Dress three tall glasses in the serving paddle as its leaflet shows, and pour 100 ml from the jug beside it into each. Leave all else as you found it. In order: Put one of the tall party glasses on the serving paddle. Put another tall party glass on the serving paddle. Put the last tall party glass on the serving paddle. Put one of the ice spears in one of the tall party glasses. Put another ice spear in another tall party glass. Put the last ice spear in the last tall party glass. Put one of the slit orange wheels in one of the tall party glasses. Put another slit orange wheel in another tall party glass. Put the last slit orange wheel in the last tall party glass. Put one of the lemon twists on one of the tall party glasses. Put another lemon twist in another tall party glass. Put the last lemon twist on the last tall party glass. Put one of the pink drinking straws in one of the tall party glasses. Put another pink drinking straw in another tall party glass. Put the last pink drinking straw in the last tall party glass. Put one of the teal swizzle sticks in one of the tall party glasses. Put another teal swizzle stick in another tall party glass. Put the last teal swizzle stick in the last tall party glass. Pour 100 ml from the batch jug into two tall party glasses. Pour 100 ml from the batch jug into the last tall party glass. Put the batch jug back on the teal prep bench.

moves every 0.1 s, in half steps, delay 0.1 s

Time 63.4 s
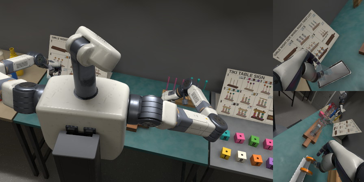C545 R561785504500600500402500520009t515530624i515565626m507543574r490540566l478539560e597722424 L395777551500600500442500418011t515473624i515438626m507456568r490460560l479460554e345701464

L583440455500480500500
L583442457500480500500m500500497l500499498
L583442455498478499500m500499497r500499499
L583442455498478499500
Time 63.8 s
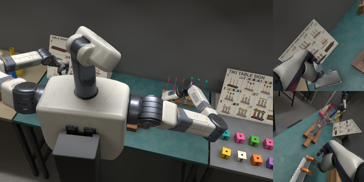C545 R561785504500600500402500520009t515530624i515565626m507543574r490540566l478539560e597722424 L411765542499600501454500411011t515473624i515438626m507456565r490459557l478459552e343697463

L582442454498480499500
L583440455500480500500r499499499l500499499
L583442457500480500500e536494546
L586448453500482500500e550492555
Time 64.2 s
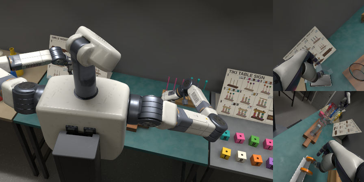C545 R561785504500600500402500520009t515530624i515565626m507543574r490540566l478539560e597722424 L427753533500600500467500405011t515473624i515438626m507455563r490458557l478459551e347698468

L589460450498486499500
L593476447498490499500
L597490447
L597502447
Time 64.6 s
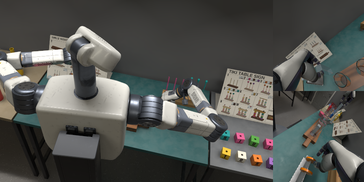C545 R561785504500600500402500520009t515530624i515565626m507543574r490540566l478539560e597722424 L445744523500600500478500403011t515473624i515438626m507455563r490458556l478458551e358698479

L597504447e587514552
L595504446
L589502450
L574504457
